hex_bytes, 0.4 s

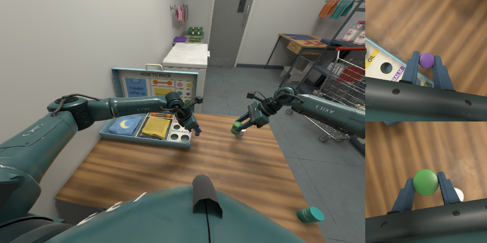R 266 421 397, -51 85 12, 25 1 97, 41. L 74 444 399, 51 85 14, 26 1 -97, 24. Base. Head 8 45. Camera 553, 0 71 71, 100 0 0

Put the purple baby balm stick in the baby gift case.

800800800800800800A9D7775EE730800800800D0D800800800800800
